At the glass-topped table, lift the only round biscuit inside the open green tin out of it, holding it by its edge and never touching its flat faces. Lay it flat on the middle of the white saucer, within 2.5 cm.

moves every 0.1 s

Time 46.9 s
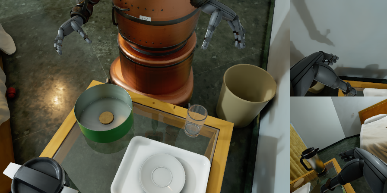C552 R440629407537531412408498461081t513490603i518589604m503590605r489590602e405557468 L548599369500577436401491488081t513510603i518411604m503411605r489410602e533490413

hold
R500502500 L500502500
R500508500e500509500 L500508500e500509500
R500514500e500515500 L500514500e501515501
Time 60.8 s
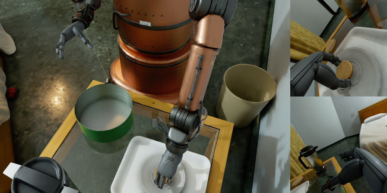C552 R440635407537531412408498460081t513490603i518589604m503590605r489590602e405562468 L511686318500600500542500591050t512491604i520429605m505430605r492466555e540580385

L497514501
L499510500
L500508500
L500506500
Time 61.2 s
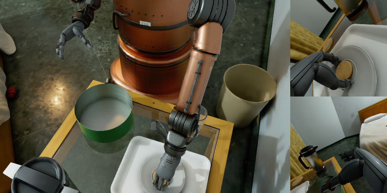C552 R440635407537531412408498460081t513490603i518589604m503590605r489590602e405562468 L510690318500600500542500591049t512492604i520429605m505430605r492466555e541587387

L500505501
hold
hold
L500502503
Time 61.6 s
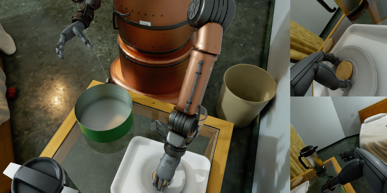C552 R440635407537531412408497461081t513490603i518589604m503590605r489590602e405562468 L510690317500600499542501591050t512492604i520430605m505431605r492466555e541588388

L500500503t500499500
L500499502t500502500i500499500
L500497501
L500493500t500504500i500497500m500498500
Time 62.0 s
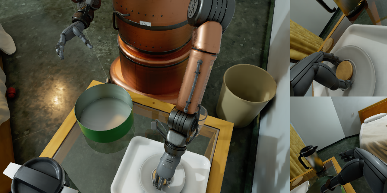C552 R440635407537531412408498460081t513490603i518589604m503590605r489590602e405562468 L510689318500600500542500591052t512494604i520428605m505430605r492466555e540586387

L499487500t500505500i500495500m500494500
L500478500t500513500i500489500m500486500
L500469501498500501500t500505500i500495500m500494500r500500501
L501462505493500503500t501508500i500492500m500491500
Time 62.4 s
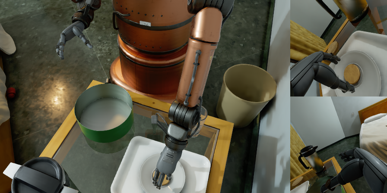C552 R440635407537531412408498460081t513490603i518589604m503590605r489590602e405562468 L510679318498600497542503591070t512503605i520420606m505420606r492466555e538574384

L502460508488500506500t501505499i500493499m500493499e479452497
L503464509485500507500e484465499
L503471510483500507500t500503499i500497499m500496500
L503476510483500507500
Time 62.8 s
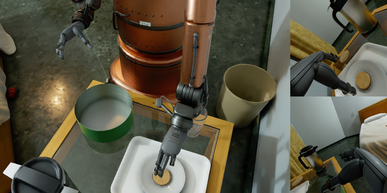C552 R440635407537531412408498460081t513490603i518589604m503590605r489590602e405562468 L511664321488596474540528587081t513508604i520413605m505412605r492466555e531558383

L502476510483500507500t500502499i500498499m500498500
L502478510484500507500t500502500i500499500m500499500
L502479509485500507500i500499500m500499500
L502484507488500506500
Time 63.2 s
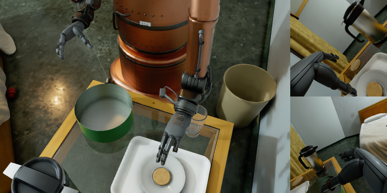C552 R440635407537531412408498460081t513490603i518589604m503590605r489590602e405562468 L512655325479586454536551578081t513510603i520411604m505411605r492466555e533555383

L501489505491500504500
L500494503
L500498501
hold
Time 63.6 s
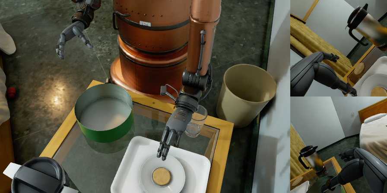C552 R440635407537531412408498460081t513490603i518589604m503590605r489590602e405562468 L512652325476583449534556575081t513510603i520411604m505411605r492466555e533555383

hold
hold
hold
hold
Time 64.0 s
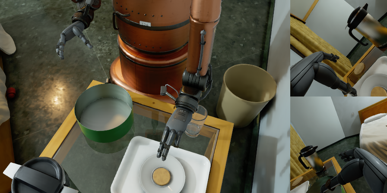C552 R440635407537531412408498460081t513490603i518589604m503590605r489590602e405562468 L512652325476583449534556575081t513510603i520411604m505411605r492466555e533555383

hold
hold
hold
hold
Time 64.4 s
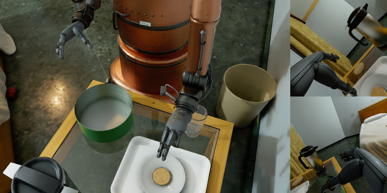C552 R440635407537531412408498460081t513490603i518589604m503590605r489590602e405562468 L512652325476583449534556575081t513510603i520411604m505411605r492466555e533555383

done
